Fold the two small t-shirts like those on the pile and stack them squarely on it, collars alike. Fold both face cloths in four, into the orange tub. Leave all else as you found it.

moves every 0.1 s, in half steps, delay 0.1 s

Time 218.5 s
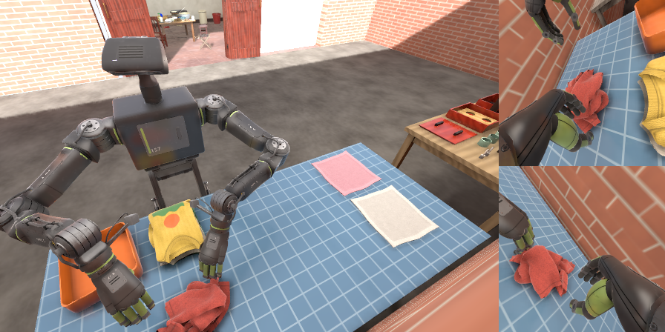C543 R432660298500600500577500437045t515517624i521577626m504577625r487577621l472579609e344632339 L472683330504600498532500595042t515481624i521425625m504424625r488424622l473422609e524636415

R483492507 L509510494501470504500
R483490507 L509510492500468502500
R483492509 L509512492500466502500e490504489
R483490509 L509512492500466502500
R483490507 L507512493498466502500
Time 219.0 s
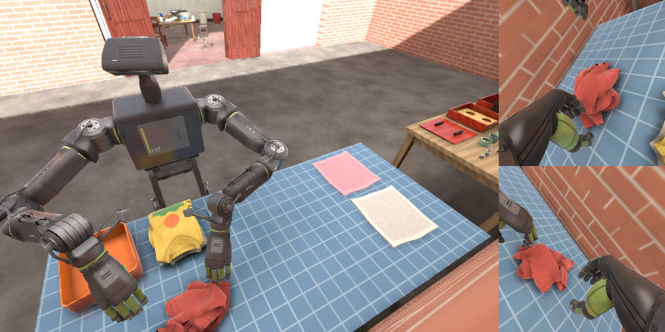C543 R428658300500600500577500437045t515517624i521577626m504577625r487577621l472579609e340631340 L475686328501600500503500600042t515482624i521425625m504425625r488424622l473422609e522638413

R483490507 L507514493498464502500
R481492509 L505516495500464500500
R481492509 L503514493500466500500
R483492509 L503514493500468500500
R483492507 L503516493500468498500
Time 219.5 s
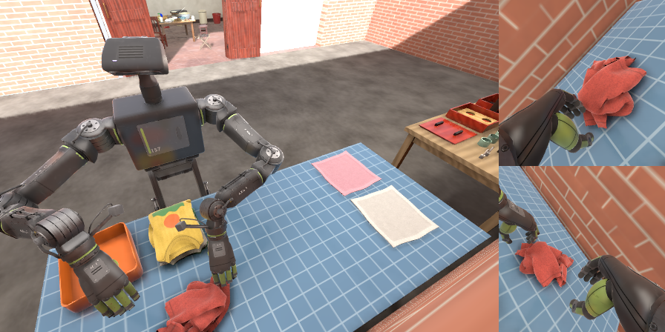C543 R423655301500600500577500437045t515517624i521577626m504577625r487577621l472579609e336630342 L476689325500600500470500595042t515482624i521425625m504425625r488424622l473422609e517642409

R485492507 L503518493500470498500
R485492507 L503518493500470500500e477506482
R485492509 L501516494500472500500
R487492508502502500500 L499514496500474498500
R489494506 L499514496500476500500
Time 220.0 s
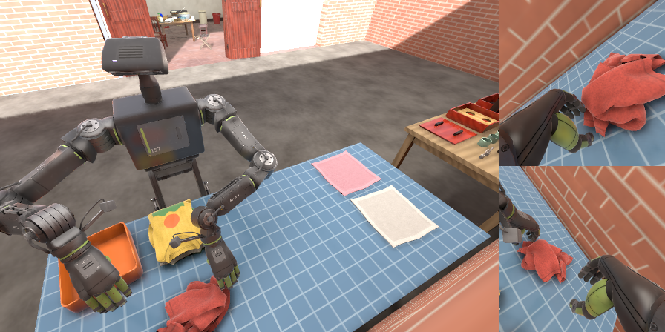C543 R419653303500600500577500437045t515517624i521577626m504577625r487577621l472579609e332629343 L477694323500600500445500583042t515482624i521425625m504425625r488424622l473422609e511645404

R491494506500500500500 L499514496498480500500
R495498505 L500508500500488500500
hold
hold
R500500502
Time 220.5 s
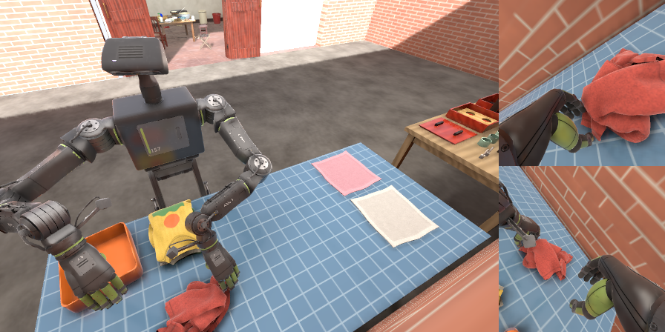C543 R417652303500600500577500436045t515517624i521577626m504577625r487577621l472579609e331629343 L477696323500600500435500576042t515482624i521425625m504425625r488424622l473422609e508646403

L500504502
L500514502
L500526502
L500532502
L500532502498500500500
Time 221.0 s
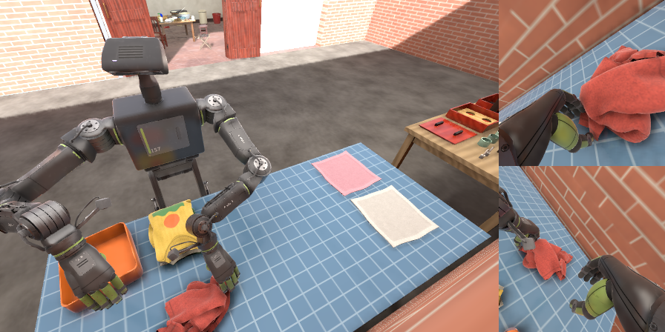C543 R417652303500600500577500436045t515517624i521577626m504577625r487577621l472579609e331629343 L477700322500600500435500576042t515482624i521425625m504425625r488424622l473422609e507648403

L500522502
L500512502
L500510502
hold
Li500498500
hold
Lm500498501
Li501497501
hold
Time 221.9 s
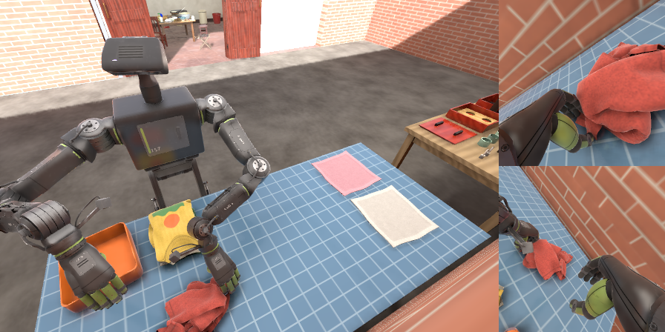C543 R417652303500600500577500436045t515517624i521577626m504577625r487577621l472579609e331629343 L477703322500600499435501576042t515482624i521425625m504425625r488424622l473422609e507650404

hold
Lt500495500i500504500m500504500r500505500l500506500
Li500505500
Lt500495500m500504500r500505500l500506500
L499508504t500496500i500505500m500504500r500505500l500505500
Lt500496500i500505500m500504500r500505500l500505500
Lt500496500i500505500m500504500r500505500l500505500
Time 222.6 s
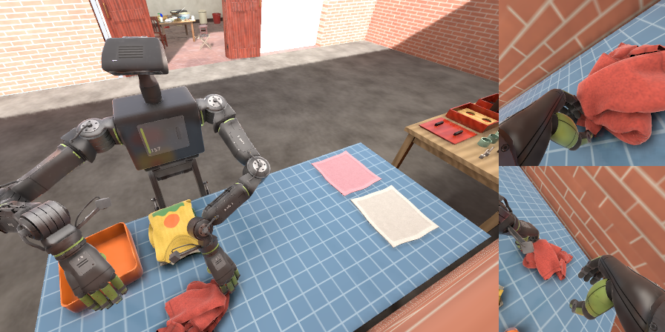C543 R417652303500600500577500436045t515517624i521577626m504577625r487577621l472579609e331629343 L477702322500600498435501576030t515476624i521430625m504431625r488432622l473431609e507650404

Lt500495500i500505500m500504501r500505500l500505500
Lt500495500i500505500m500504501r500505500l500504500
Lt500495500i500506500m500505500r500505500l500504500
L499510506t500495500i500506500m500505500r500505500l500504500
Lt500495500i500506500m500505500r500505500l500504500
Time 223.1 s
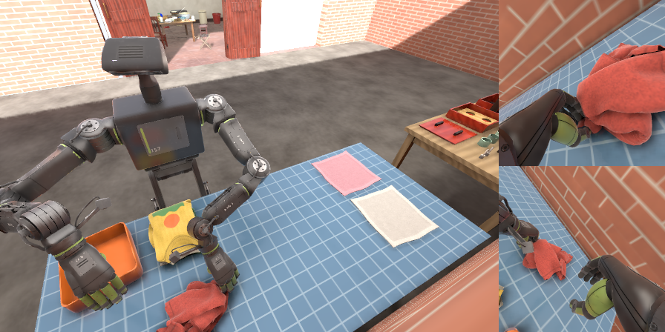C543 R417652303500600500577500436045t515517624i521577626m504577625r487577621l472579609e331629343 L477702322500600498435501576016t515469625i521437626m504438625r488440622l473438609e507649404

Lt500495500i500506500m500505500r500505500l500504500
Lt500495500i500506500m500505500r500505500l500504500
L499508506t500495500i500507500m500505500r500505500l500504500
Lt500495500i500507500m500505500r500505500l500504500
L499510506t500494500i500508499m500505500r500505500l500504500
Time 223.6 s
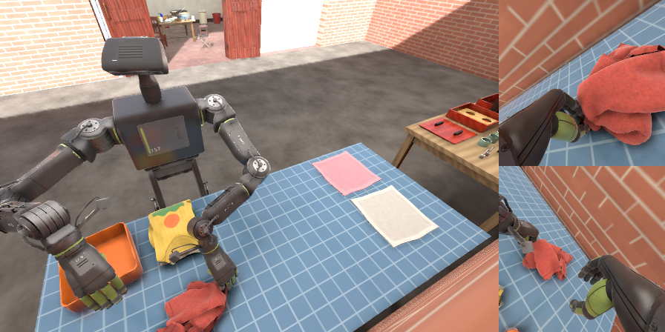C543 R417652303500600500577500436045t515517624i521577626m504577625r487577621l472579609e331629343 L477702322500600498435501576003t515463625i521444627m504445626r488448622l473444609e507649404

Lt500493500i500504499m500505500r500505500l500504500
Lt500492499m500506500l500504500
Lt500493498i499505498m500502499l500504500
Lt501481493i499512495m500505497
L499508506t503469487i498518493m501507496
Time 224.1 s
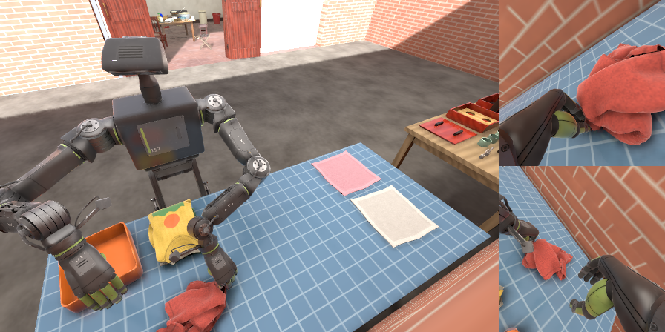C543 R417652303500600500577500436045t515517624i521577626m504577625r487577621l472579609e331629343 L477702322500600499435501576001t515463626i521448626m504447626r488453622l472450609e507649404

Lt504462482i498521491m501510495
L499508504t504462482
hold
hold
L501510504
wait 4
L501508504
hold
hold
hold
L501510504
hold
hold
hold
L501508504
hold
hold
hold
L505492507500502498500
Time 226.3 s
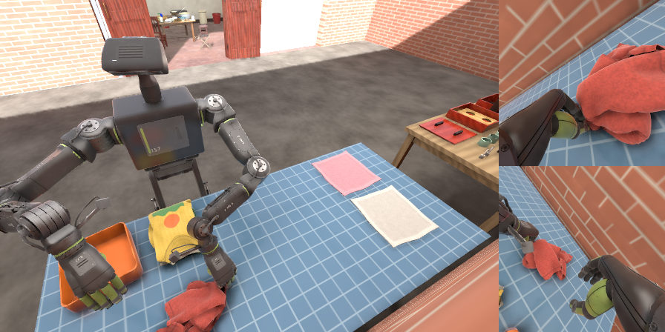C543 R417652303500600500577500436045t515517624i521577626m504577625r487577621l472579609e331629343 L477702322500600499435501576000t514462626i521448626m504448626r488453622l473451609e507650404

L510472509499504496500
L513458508497506496500
L515452508497506496500
L514450510495506497500
L513448508495506497500
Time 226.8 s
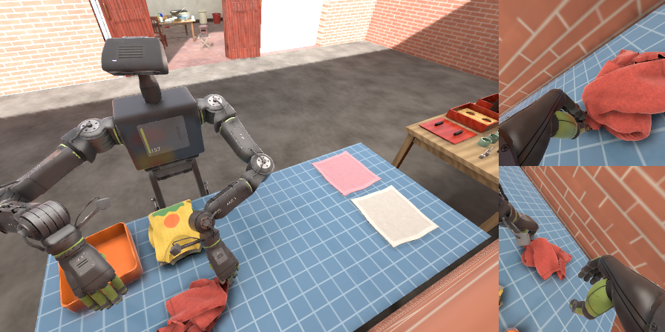C543 R417652303500600500577500436045t515517624i521577626m504577625r487577621l472579609e331629343 L480693324503600497438504579000t514462626i521448626m504448626r488453622l473451609e512645406

L515448508495508497500e526468508
L516446510495508497500e526468510
L514442512493508495500
L514440512491508493500
L516440512491510493500
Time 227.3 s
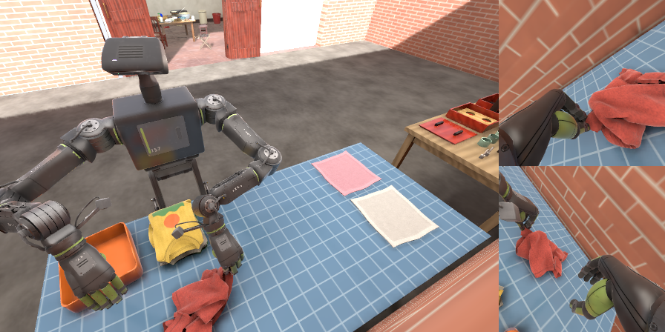C543 R417652303500600500577500436045t515517624i521577626m504577625r487577621l472579609e331629343 L484678326507599491445511582000t514462626i521448626m504448626r488453622l473451609e519638409

L516438513489510494500
L514436514487512494500
L516434513487512492500e526468520
L516432513487512492500e526466522
L516432513485512492500e529472530
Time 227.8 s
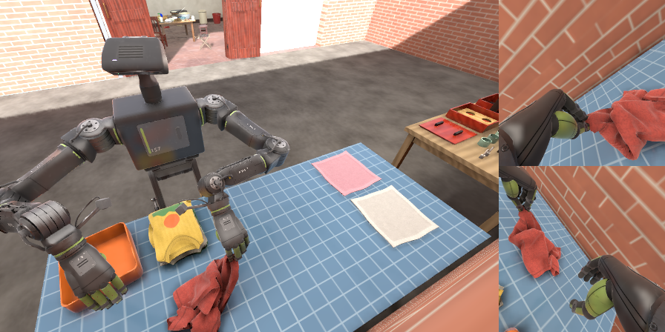C543 R417652303500600500577500436045t515517624i521577626m504577625r487577621l472579609e331629343 L488660328512597479455525586000t514462626i521448626m504448626r488453622l473451609e526631415

L516432513483514493500e528474532
L517430515483514493500
L519430515485512494500
L519430515485512494500
L519430515483512495500
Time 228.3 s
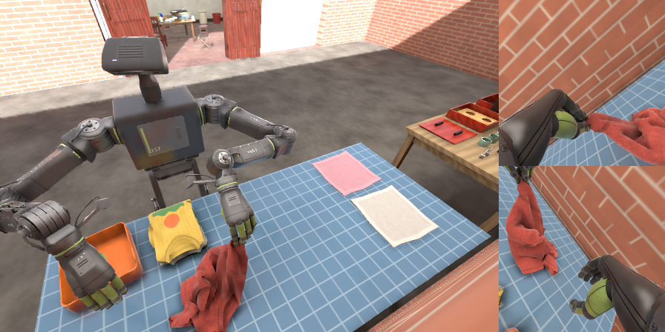C543 R417652303500600500577500436045t515517624i521577626m504577625r487577621l472579609e331629343 L493641331515592463467540585000t514462626i521448626m504448626r488453622l473451609e533624424

L519428517483512495500
L519430517485512494500e523476541
L521430517485512496500e519472539
L519430519485512496500
L519428519483512497500
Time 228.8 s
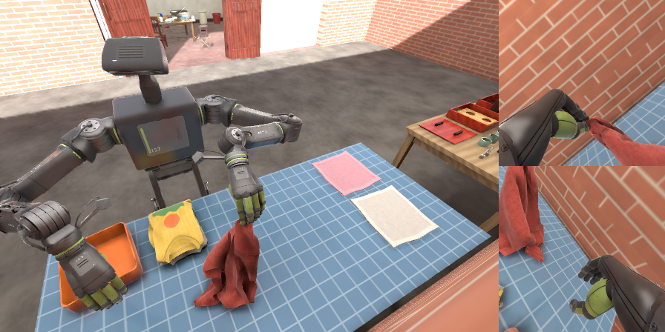C543 R417652303500600500577500436045t515517624i521577626m504577625r487577621l472579609e331628343 L499621335514584448479554581000t514462626i521448626m504448626r488453622l473451609e538618434

L520432521484512499500
R498500502 L518432521486512498500
L516432522485510496500
L516434522486510498500
L518436523486510498500
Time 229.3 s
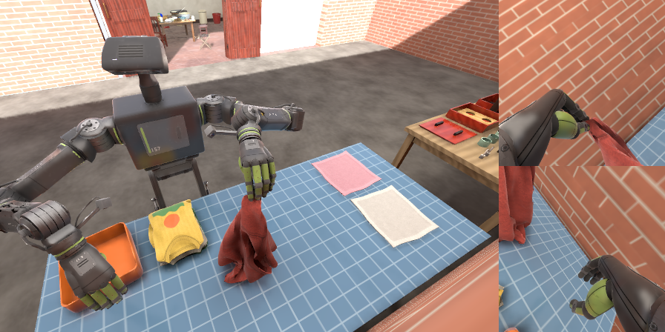C543 R417652303500600500577500436045t515517624i521577626m504577625r487577621l472579609e331628343 L503602340511575435489566575000t514462626i521448626m504448626r488453622l473451609e541615444

L518438523486510498500
L516438524486510500500
L516440524486510500500e506488534
L514442524486510498500e503486528
L514444522488510500500e502488522
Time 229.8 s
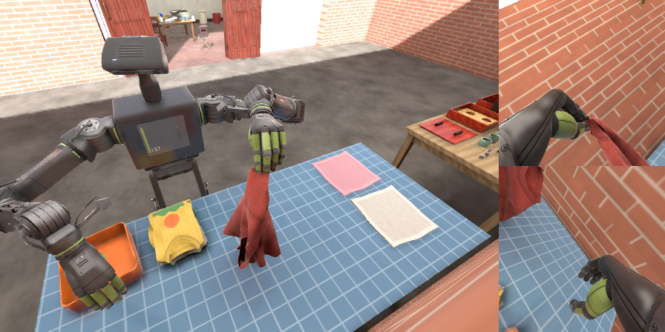C543 R417652303500600500577500436045t515517624i521577626m504577625r487577621l472579609e331629343 L508585345505566425497575566000t514462626i521448626m504447626r488453622l473451609e542612452

L514444522488508500500
L514446522488508500500
L512450522488508500500
L512452520488508500500
L512454520490506502500
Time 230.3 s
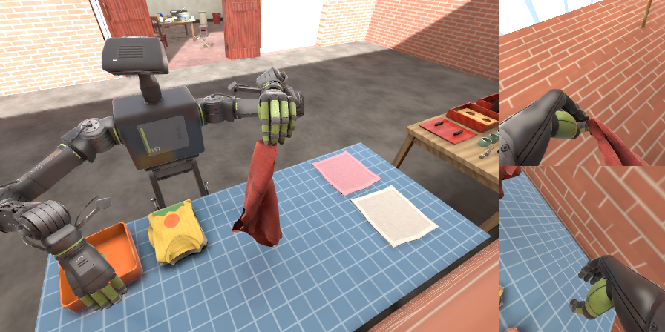C543 R417652303500600500577500436045t515517624i521577626m504577625r487577621l472579609e331629343 L511569351498557418502582557000t514462626i521448626m504447626r488453622l473451609e543610456

L512456520490506502500
L511458518492506499500
L511464516492506499500
L504478512494504501500
hold
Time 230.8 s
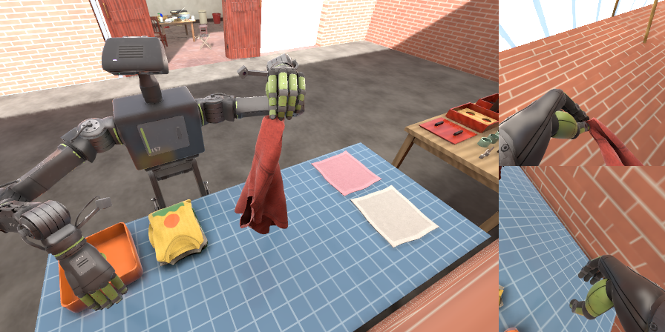C543 R417652303500600500577500436045t515517624i521577626m504577625r487577621l472579609e331629343 L514558355493550414505586550000t514462626i521448626m504447626r488453622l473451609e543608458

hold
hold
hold
hold
hold
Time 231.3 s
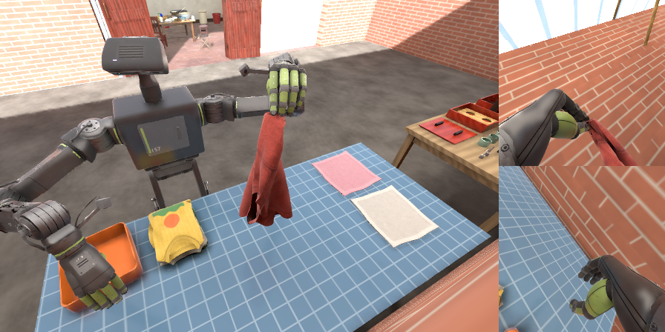C543 R417652303500600500577500436045t515517624i521577626m504577625r487577621l472579609e331629343 L514558355493550414504586550000t514462626i521448626m504447626r488453622l473451609e543608458

hold
L496500501
hold
L498500502
hold
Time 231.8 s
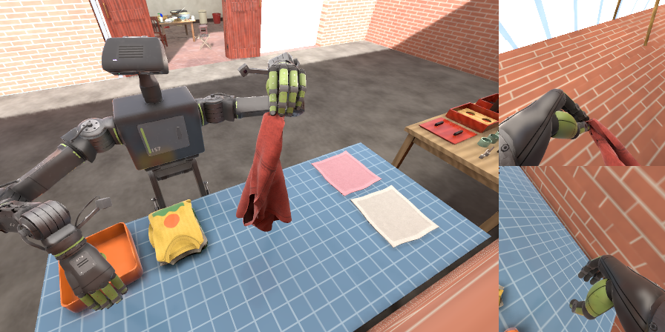C543 R417652303500600500577500436045t515517624i521577626m504577625r487577621l472579609e331629343 L514558355493550414504586550000t514462626i521448626m504447626r488453622l473451609e542608457

hold
hold
hold
hold
hold
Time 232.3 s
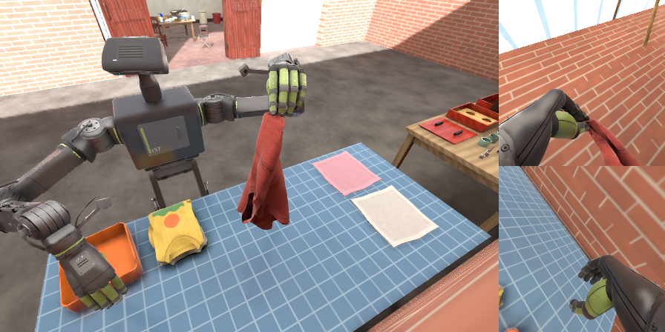C543 R417652303500600500577500436045t515517624i521577626m504577625r487577621l472579609e331629343 L514558355493550414504586550000t514462626i521448626m504447626r488453622l473451609e542608457

hold
hold
hold
hold
hold
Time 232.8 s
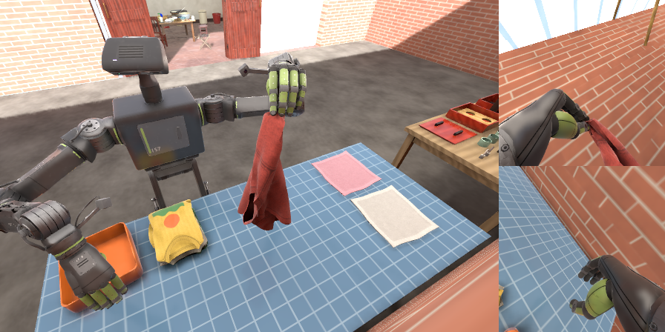C543 R417652303500600500577500436045t515517624i521577626m504577625r487577621l472579609e331629343 L514558355493550414504586550000t514462626i521448626m504447626r488453622l473451609e543608457

hold
hold
hold
hold
hold
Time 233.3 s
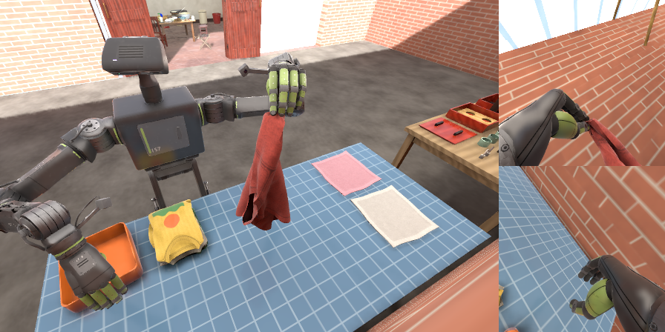C543 R417652303500600500577500436045t515517624i521577626m504577625r487577621l472579609e331629343 L514558355493550414504586550000t514462626i521448626m504447626r488453622l473451609e543608457

hold
hold
hold
hold
hold
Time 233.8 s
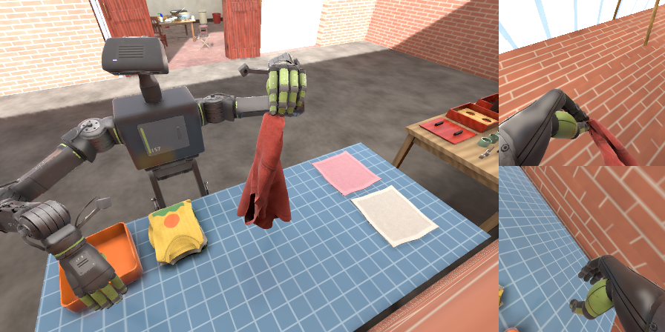C543 R417652303500600500577500436045t515517624i521577626m504577625r487577621l472579609e331629343 L514558355493550414504586550000t514462626i521448626m504447626r488453622l473451609e543608457

hold
hold
hold
hold
hold
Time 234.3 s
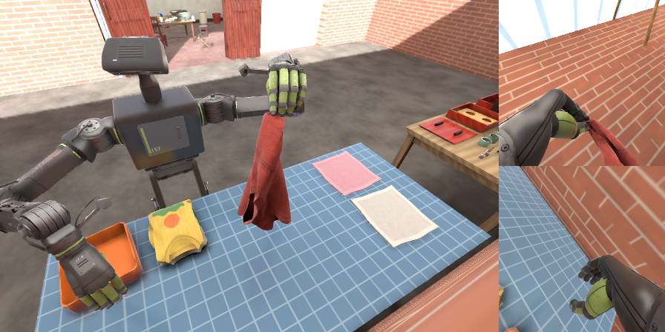C543 R417652303500600500577500436045t515517624i521577626m504577625r487577621l472579609e331629343 L514558355493550414504586550000t514462626i521448626m504447626r488453622l473451609e542608457

hold
hold
hold
hold
hold
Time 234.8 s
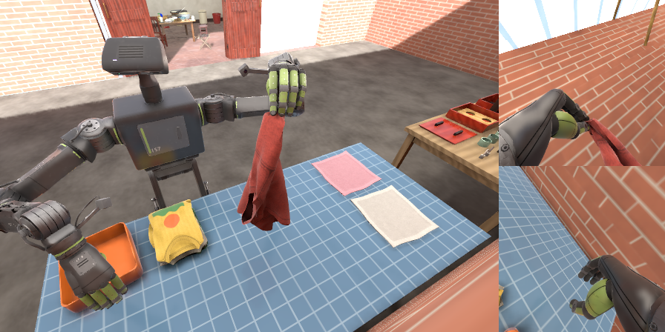C543 R417652303500600500577500436045t515517624i521577626m504577625r487577621l472579609e331629343 L514558355493550414504586550000t514462626i521448626m504447626r488453622l473451609e542608457

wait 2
R510492511507502495500t500496500i500504500m500504500r500504500l500504500
R521484519512506488500t500493500i500508500m500507500r500508500l501505500
R530480523516508485500t500493500
R533482527519508483500l501502500
R535480527519508481500l500502500
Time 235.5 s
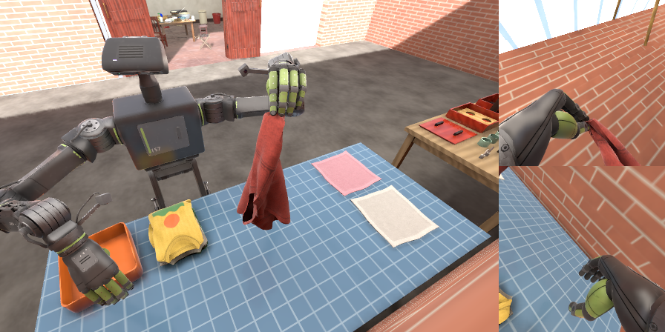C543 R423648307509599510574500433058t515510624i521584626m504584625r487584621l473584609e333629342 L514558355493550414504586550000t514462626i521448626m504447626r488453622l473451609e543608457

R537480530521510480500l499502500
R542482532523510478500
R544484531522510476500l500501500e512506496
R548488533522510476500
R548490533522512474500
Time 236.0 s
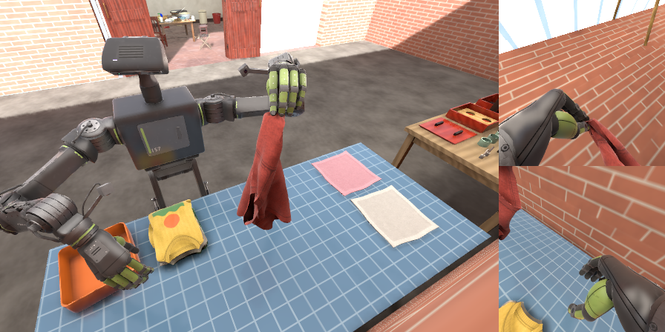C543 R435643316530591528568500426060t515509624i521584626m504584625r487585621l472587609e337631341 L514558355493550414504586550000t514462626i521448626m504447626r488453622l473451609e542609457

R550492532522512474500 L498500502
R552496532520510474500
R552498532520510472500
R550498532520510472500
R548498533518510475500
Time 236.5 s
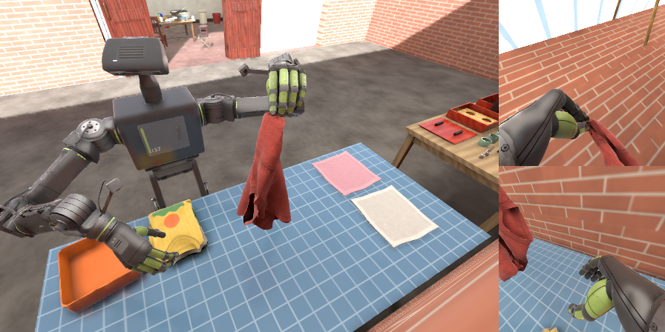C543 R450641325554574541560500420060t515509624i521584626m504584625r487585621l473587609e341639341 L514558355493550414504586550000t514462626i521448626m504447626r488453622l473451609e542608457

R548500531516510475500
R545502529514510475500
R543502527512508478500
R539502526513506480500
R534504523511506482500
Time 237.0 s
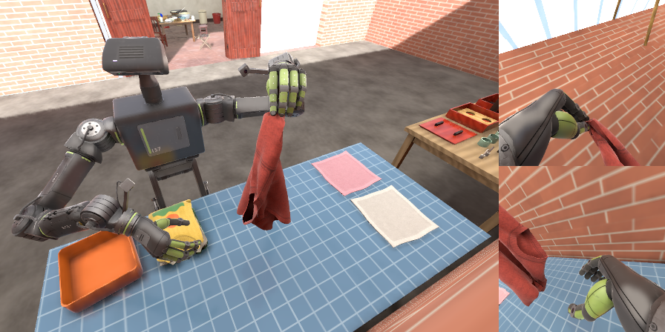C543 R463639333572554545553500415060t515509624i521584626m504584625r487585621l473587609e347648343 L514558355493550414504586550000t514462626i521448626m504447626r488453622l473451609e542608457

R519504515506504489500
R505502507
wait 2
R498500500
hold
R505502493502496498500t500511500i500489500m500489500r500489500l500489500
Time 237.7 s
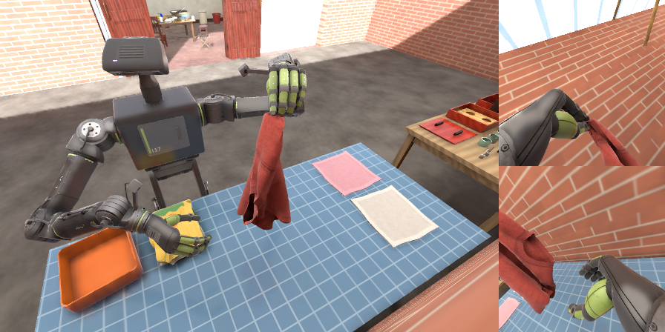C543 R467639336576547545551500414060t515509624i521584626m504584625r487585621l473587609e349650344 L514558355493550414504586550000t514462626i521448626m504447626r488453622l473451609e542608457

R514504477505490493500t500508500i500497500m500498500r500494500l500494500
R525506465506484489500t500504500i500497500m500497500e521496494
R528506463508482487500t500503500i500495500m500496500r500496500l500497500
R531506468510482486500t500503500i500495500m500495500
R534506474510482488500t500504500i500495500m500495500
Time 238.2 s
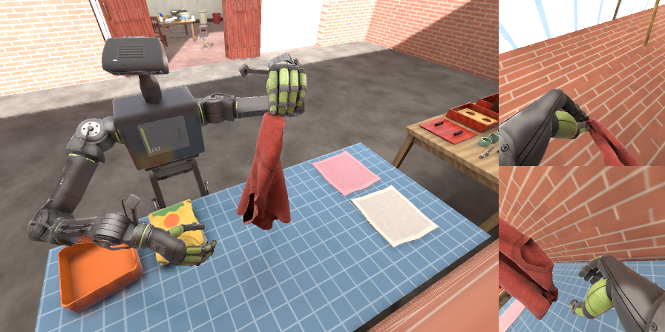C543 R473640329573538557561500421044t515517624i521576626m504576625r487576622l473578609e356651343 L514558355493550414504586550000t514462626i521448626m504447626r488453622l473451609e542608457

R537506480510482488500t501510499i500494499
R538506486510482486500t501500500i500498500m500500501
R539508493512482486500t500499500i500501500m500499500
R539506502512482488500m500499500
R540504508511484490500m500499500
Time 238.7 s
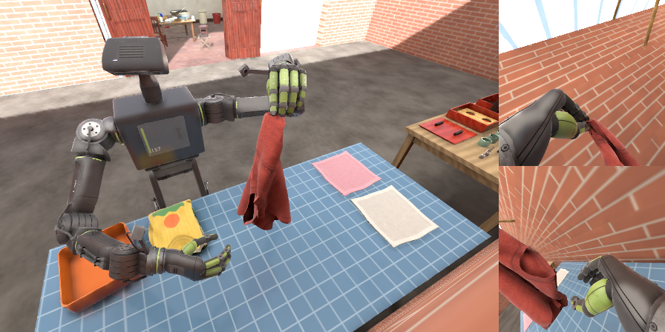C543 R483641325565522573574500433037t515521624i521573626m504573626r487574622l473576609e374655345 L514558355493550414504586550000t514462626i521448626m504447626r488453622l473451609e542608457

R538504512511486490500
R535506516511488492500
R534506521509490492500
R531504529507492493500
R531504539507494495500
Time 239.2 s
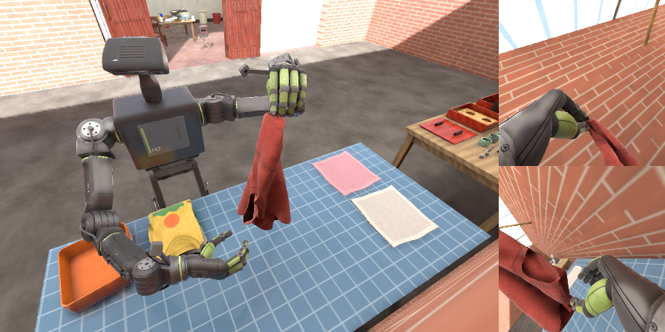C543 R494642329557510582582500443038t515520624i521573626m504573626r487574622l473576609e388656348 L514558355493550414504586550000t514462626i521448626m504447626r488453622l473451609e542608457

R528504544508496497500
R524504547506496497500
R516502538
hold
R499500504
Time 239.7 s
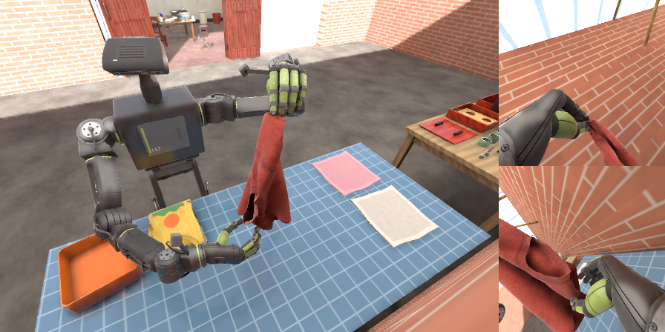C543 R500642340554504584584500446038t515520624i521573626m504573626r487574622l473576609e391659352 L514558355493550414504586550000t514462626i521448626m504447626r488453622l473451609e542608457

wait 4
R496500501
hold
R496500501
hold
hold
R501500508500498498500
R507500515
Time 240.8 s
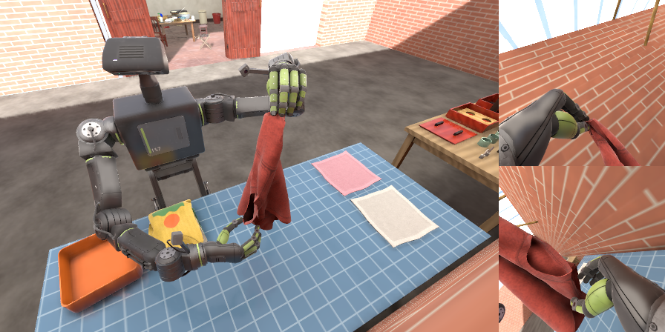C543 R500642340554504584584500446038t515520624i521573626m504573626r487574622l473576609e391659352 L514558355493550414504586550000t514462626i521448626m504447626r488453622l473451609e542608457

R510500521e502500502
R512502524e500500502
R512500524502500500500
R512500522
R510502521
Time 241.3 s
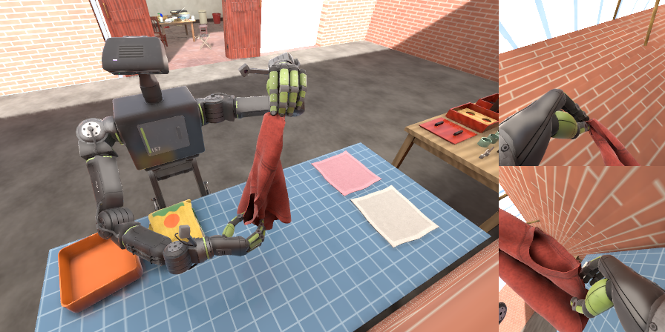C543 R504642346554503584584500446038t515520624i521573626m504573626r487574622l473576609e392660353 L514558355493550414504586550000t514462626i521448626m504447626r488453622l473451609e543608457

R507502517
R504500512
hold
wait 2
Rt500505500i500494500m500494500r500495500l500495500
hold
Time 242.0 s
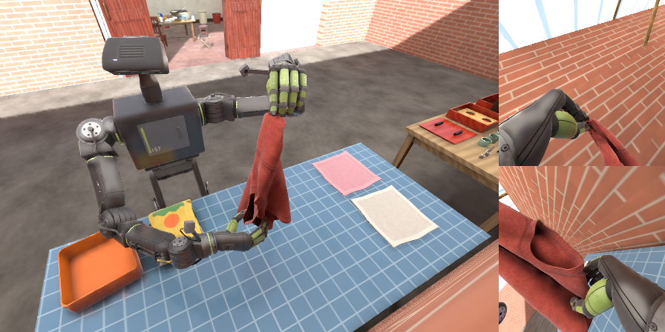C543 R505642348554503584584500446037t515521624i521573626m504573626r487574622l473576609e393660354 L514558355493550414504586550000t514462626i521448626m504447626r488453622l473451609e543608457

Ri500494500m500494500r500495500l500495500
Rt500504500i500494500m500494500r500495500l500495500
Rt500504500i500494500m500494500r500495500l500495500
Ri500494500m500494500r500495500l500495500
Rt500504500i500494500m500494500r500495500l500495500
